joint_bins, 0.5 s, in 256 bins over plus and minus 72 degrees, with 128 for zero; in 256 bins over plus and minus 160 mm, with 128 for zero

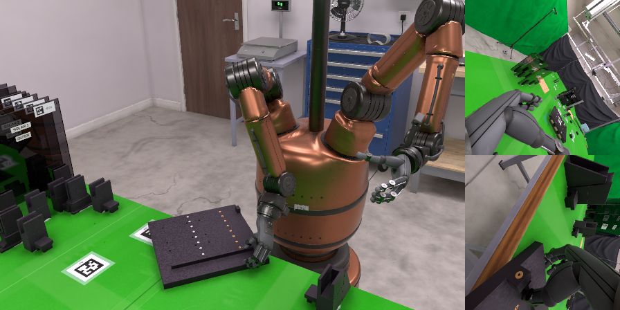R joints -27 72 0 113 43 -51 -88, 450 25 20, 37 -55 -75, 65 73 -21, 51, tips 12 6 104, 17 71 105, 4 70 105, -10 65 102. L joints 49 15 7 135 -57 -63 117, 456 325 357, 71 -68 17, -69 -63 36, 81, tips 13 10 103, 18 -89 104, 3 -89 105, -11 -90 102. Torso joints 173. Camera 1243 542 768, -74 -52 -42, -56 83 -4

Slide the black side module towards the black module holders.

124 132 129 116 146 130 121 116 128 128 128 128 128 128 128 128 128 128 128 128 128 128 128 128 128 128 128 255 128 128 128 128 128 128 128 128 128 128 128 128 128
